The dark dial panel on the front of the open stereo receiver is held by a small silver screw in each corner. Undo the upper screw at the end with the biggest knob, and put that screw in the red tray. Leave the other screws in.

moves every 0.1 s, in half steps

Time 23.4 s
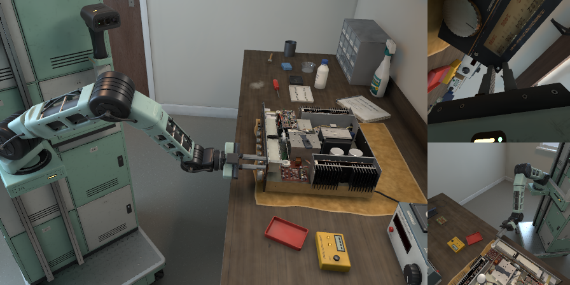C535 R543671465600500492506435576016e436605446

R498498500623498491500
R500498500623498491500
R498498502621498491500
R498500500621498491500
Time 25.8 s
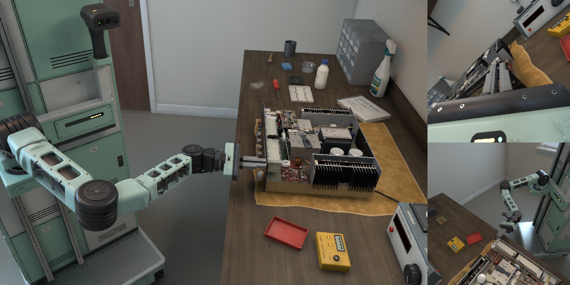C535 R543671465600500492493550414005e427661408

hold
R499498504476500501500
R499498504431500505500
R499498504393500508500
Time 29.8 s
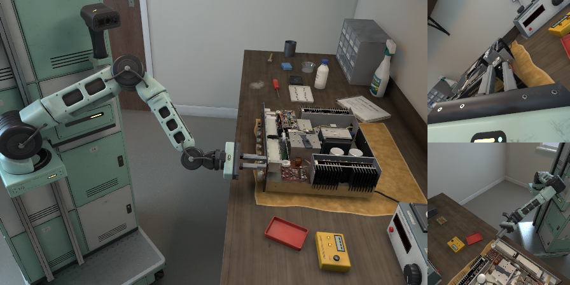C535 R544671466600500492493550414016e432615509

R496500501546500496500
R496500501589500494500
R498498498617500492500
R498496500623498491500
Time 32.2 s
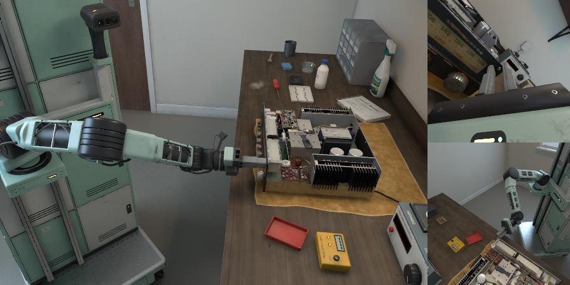C535 R543671465600500492497412452016e434621423

R498498502621500491500
R498500500623500491500
R500498500623500489500
R500498500623500489500
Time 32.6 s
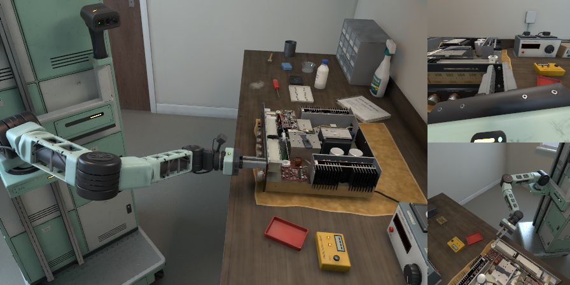C535 R543671465600500492492477403016e431640412

R500498502623500491500
R500498502613498491500
R500498502574498493500
R500498500532500497500
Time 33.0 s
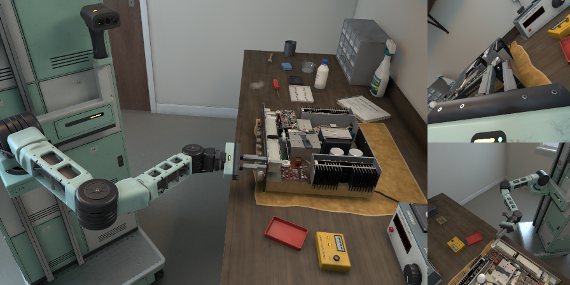C535 R544671465600500492493549413016e427660408

R498498502
hold
hold
R498498502498500498484
hold
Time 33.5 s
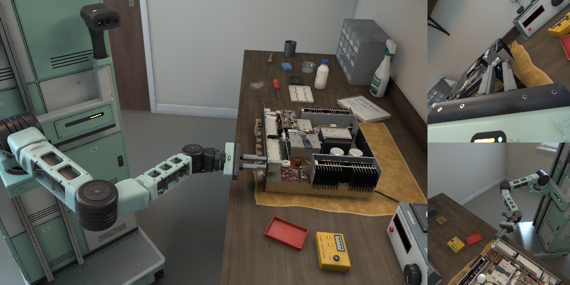C535 R544671465600500492493550414016e427661408

hold
R498498502500500500500
hold
hold
R499498504476500501500
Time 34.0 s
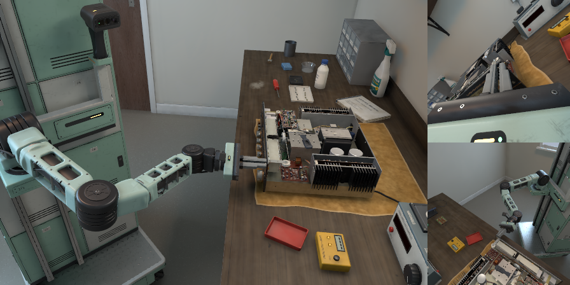C535 R543671465600500492493550414005e427662408

R499498504431500505500e511422504
R499498504393500508500
R499498504377498509500
R499498504375498510500
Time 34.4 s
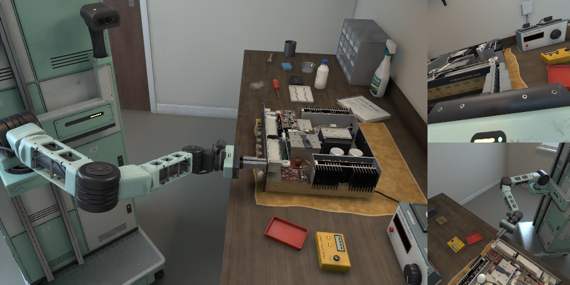C535 R543671465600500492492493401005e430644411

R499498504375500510500
R499498504375500508500
R499498504375500510500
R498498502375500510500
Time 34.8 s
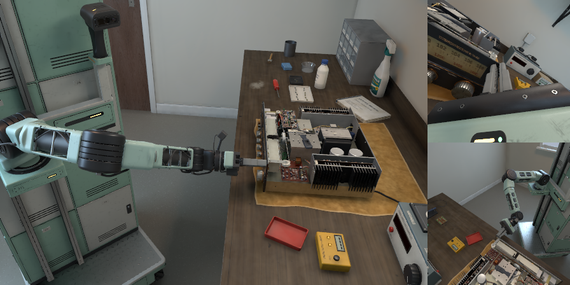C535 R543671465600500492495421439005e433624421

R498498502375500510500
R498498502375500508500
R498498502375500510500
R498496502375500510500
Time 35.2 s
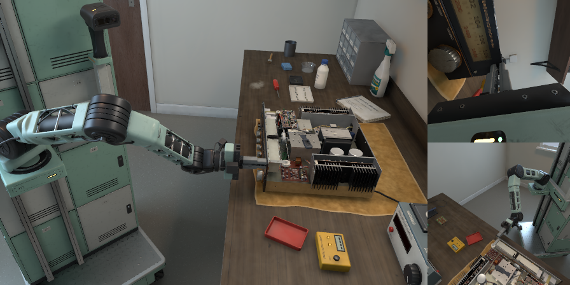C535 R543671465600500492501401517005e435611435

R498496502373500510500
R498496502375500508500
R498496502375500508500
R498496502375500508500
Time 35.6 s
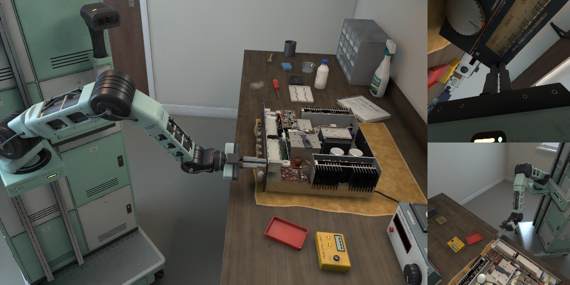C535 R543671465600500492507447585005e436603451

R498496502375500508500
R499496504375500508500
R499496504375500508500
R499496504375500508500
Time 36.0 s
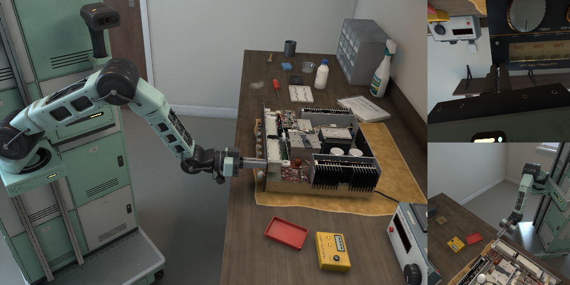C535 R543671465600500492507528596005e436601466

R499496504375500508500
R499496504375500508500
R499496504375500508500
R499496504375500508500e491520586
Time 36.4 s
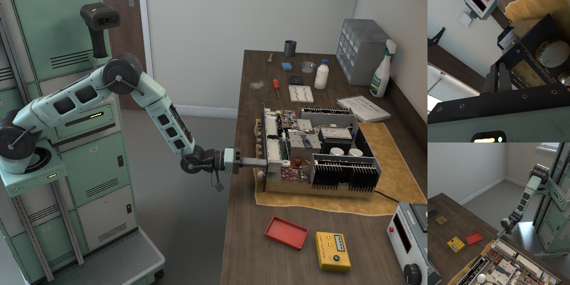C535 R543671465600500492503590544005e436602481

R499496504375500508500
R499496504375500508500
R499496504377500508500
R499498504377500508500
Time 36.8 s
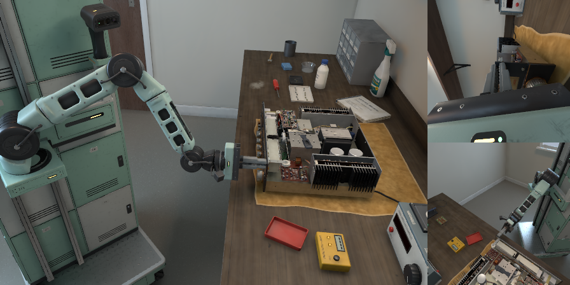C535 R543671465600500492496593463005e434607497

R499498504375498508500
R499496504399498507500
R499496504445500502500
R499496504482500500500
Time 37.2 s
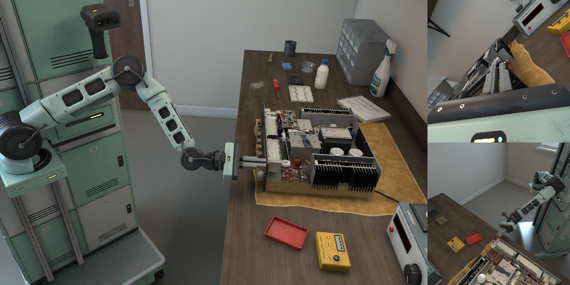C535 R543671465600500492493553415005e432615509

hold
hold
R499496504500498500511
hold
hold
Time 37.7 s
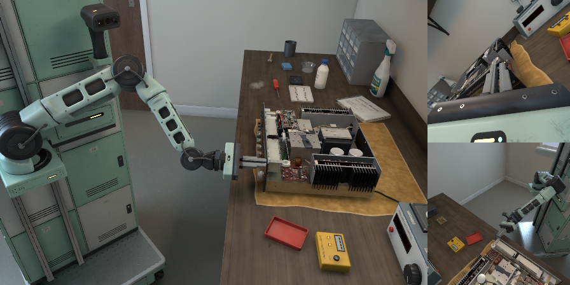C535 R543671465600501492493550414005e432615509

hold
hold
hold
R500498500508500498500
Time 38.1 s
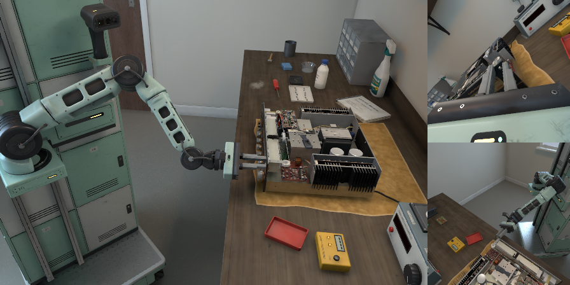C535 R543671466600500492493550414016e432615509

R498500500546500496500
R496500499589500494500
R496498499615500492500
R498496500621500491500
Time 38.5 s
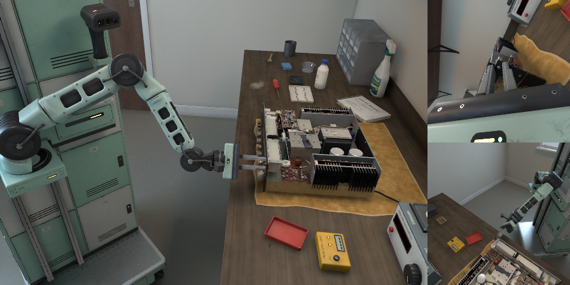C535 R543671465600500492496585448016e434609500

R498498502623500492500
R498498500623500492500
R498498500621498491500
R500498500623498491500
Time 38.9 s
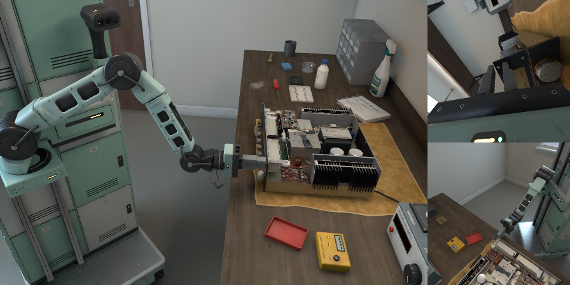C535 R543671465600500492502596528016e435602485

R500498500623498492500
R500496500621500493500
R498498502621500493500
R498500502623498491500
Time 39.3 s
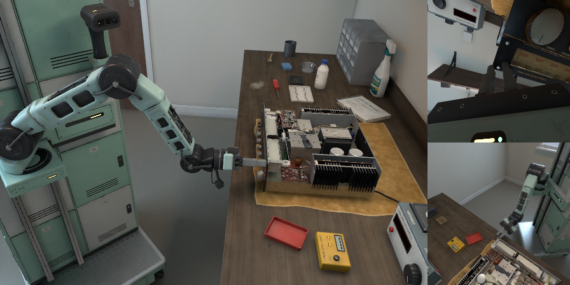C535 R543671465600501492507553585016e436600469

R498498500623498491500
R498498500625498490500
R498498500625500490500
R498500500623500492500
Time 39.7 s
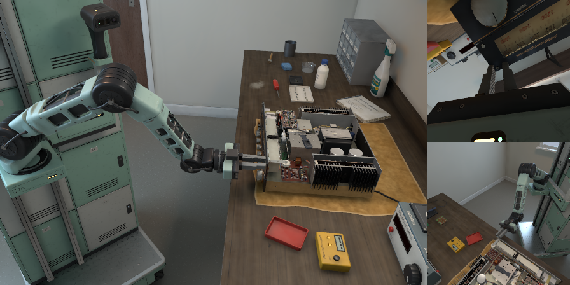C535 R543671466600500492508471596016e436602454

R500498500621498491500
R498498500623498491500
R498498500623498491500
R498498502623498491500
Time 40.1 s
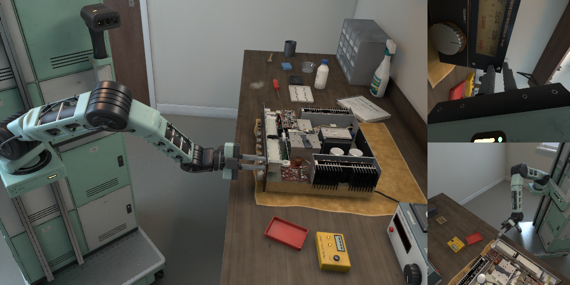C535 R543671465600500492503406533016e435608438

R500500502621500491500
R500500502621500491500
R498498500623500491500
R498498500623498491500
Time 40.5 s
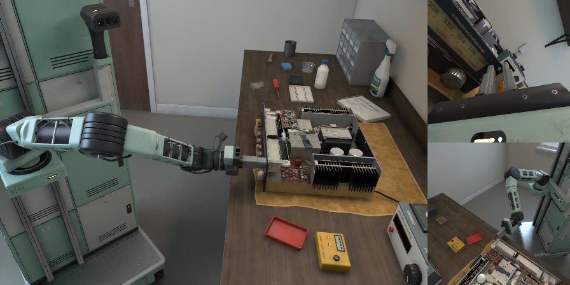C535 R543671465600500492496412452016e434621424

R498498500621498491500e487588435
R498498500623500491500
R498498502623500491500
R500500502623500491500
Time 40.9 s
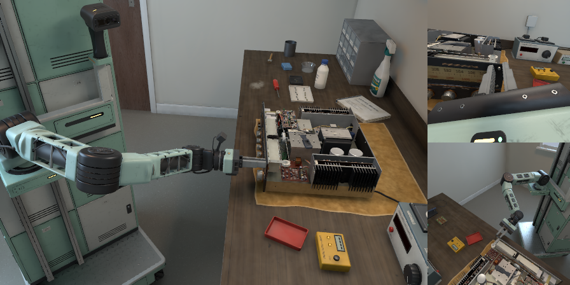C535 R543671465600501492492466406016e431639412

R500500502623500491500
R500498500615500490500
R500498500576500493500e488574494
hold
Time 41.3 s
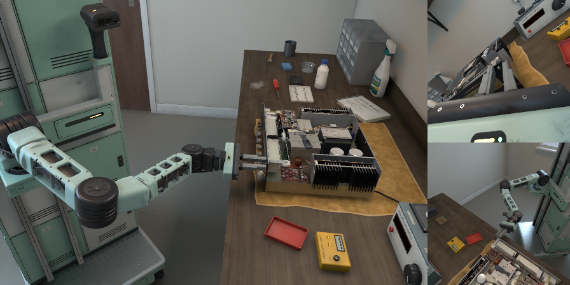C535 R543671465600501492492544411016e427660408

hold
hold
R498498502500500498484
hold
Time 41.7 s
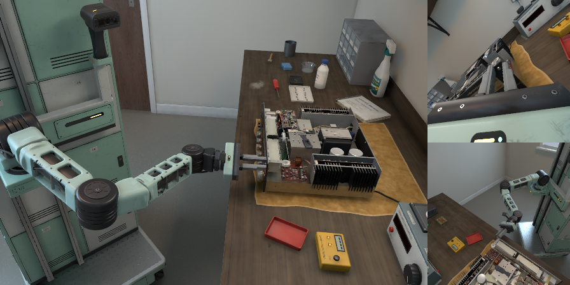C535 R543671465600500492493550414016e427660408

hold
hold
hold
hold
R498498502492500502500
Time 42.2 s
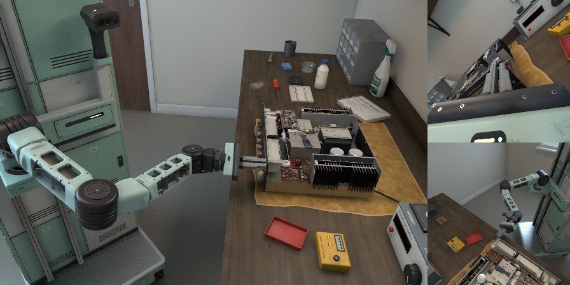C535 R543671465600500492493550414005e427661408

R499498504454500504500
R499498504409500506500
R499498504383498508500
R499498504375498510500
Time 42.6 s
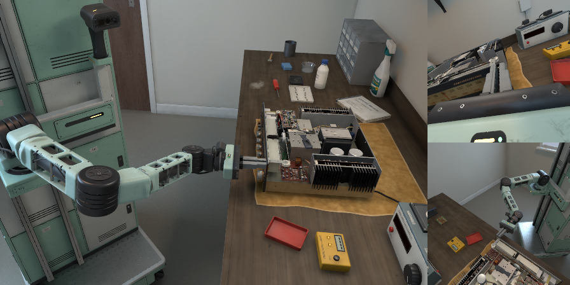C535 R543671465600500492492504400005e430647410

R499498504375500510500
R499498504375500510500
R499498504375500510500
R499498504375500510500
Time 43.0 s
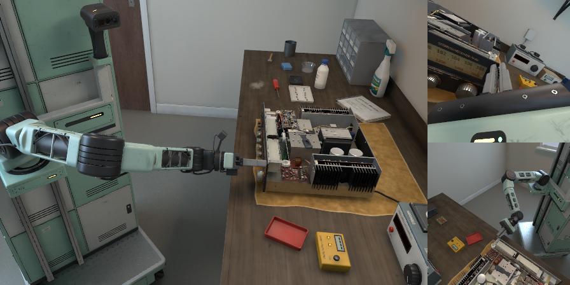C535 R543671465600500492494428431005e433626419

R499498504375500510500
R499498504375498510500
R498498502375498510500
R498498502377500509500
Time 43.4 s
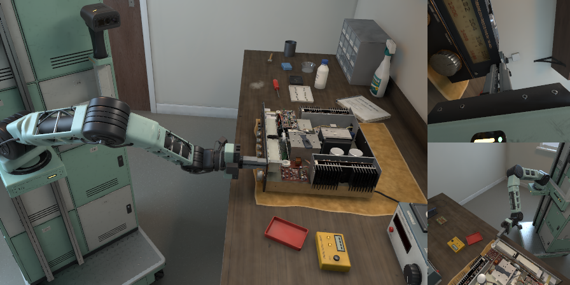C535 R543671465600500492501400507005e435612434

R498496502377500508500
R498496502375500508500
R498496502375500508500
R498496502375500510500
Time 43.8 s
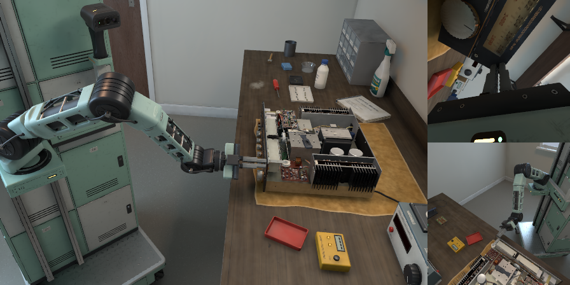C535 R543671465600500492506439579005e436604449

R499496504375500510500
R499496504377500508500
R499496504375500508500
R499496504375500508500
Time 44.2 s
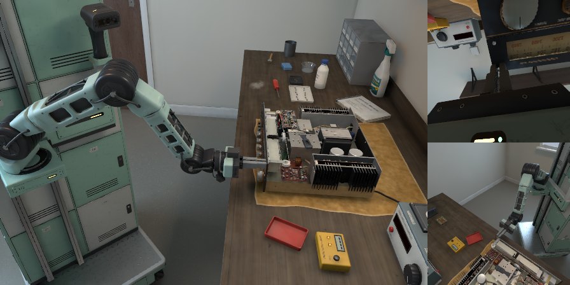C535 R543671465600501492508518598005e436601464

R499496504377500508500
R499496504377500508500
R499496504375500508500e495512585
R499496504375498508500
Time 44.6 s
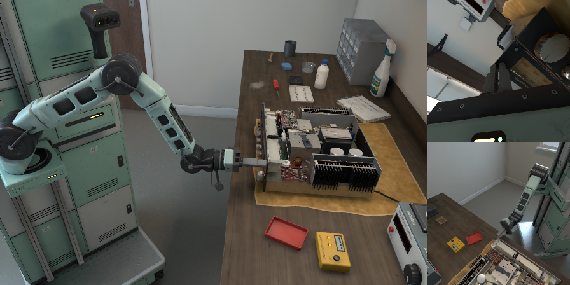C535 R543671465600501492504585553005e436601479

R499496504375498508500
R499496504377500508500
R499496504377500508500
R499498504375500508500
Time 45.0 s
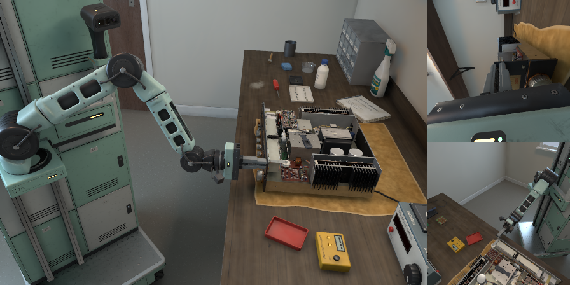C535 R543671465600501492497596473005e434606495

R499498504375498508500
R499498504383498508500
R499496504421500504500
R499496504466500502500
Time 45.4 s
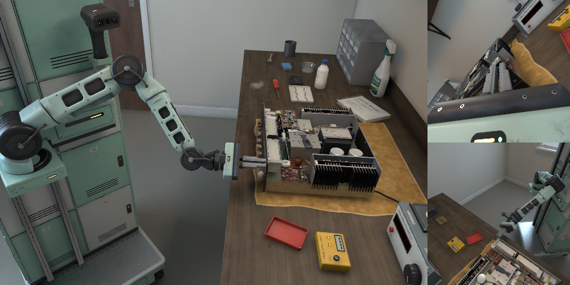C535 R543671465600500492493553415005e432615508

hold
hold
R499496504500498498511
hold
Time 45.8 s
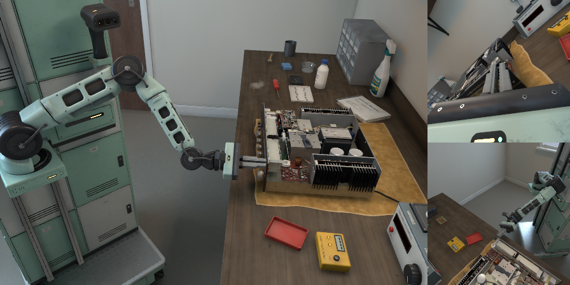C535 R543671465600500492493550414005e432615509

hold
hold
R498500500508500500500
R498502498547500498500
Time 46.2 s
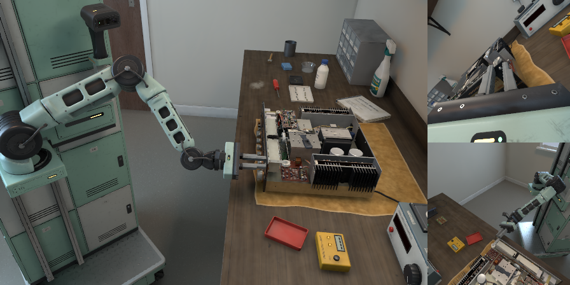C535 R543671466600500492494551414016e432615509

R496500499589500494500
R496498499615500492500
R498496502621500491500
R500498500623500492500
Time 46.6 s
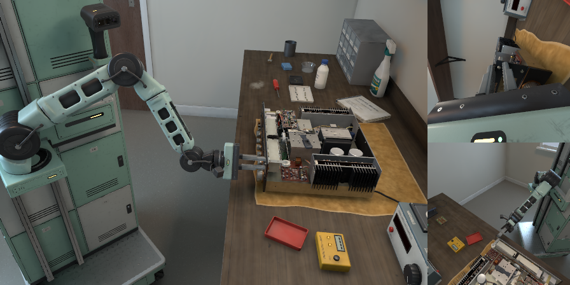C535 R543671465600500492497590457016e434607496

R498498502621500493500
R498498500623500491500
R498498502623498491500
R500498500623498491500
